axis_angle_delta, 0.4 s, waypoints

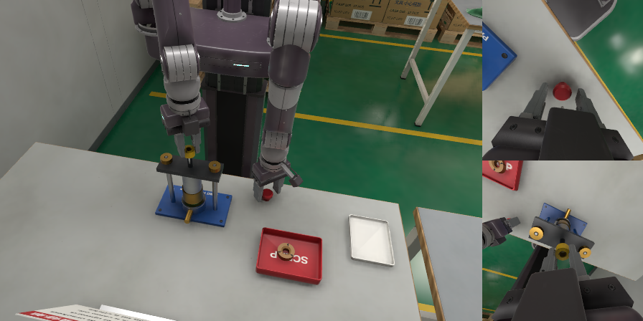R 397 -6 1057, -1 0 -100, 58 -82 0, 26. L 317 195 849, -1 0 -100, -64 77 1, 56. Base. Camera 935 196 1596, -69 -10 -71, -18 98 5

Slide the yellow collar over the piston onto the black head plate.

right position: 0.0 0.0 -0.1; rotation: 0.38 -0.92 0.02 0.1; gripper: 0.0
left position: 0.0 0.0 -0.8; rotation: 0.28 -0.96 -0.01 0.2
base: 0.0 0.0 0.0
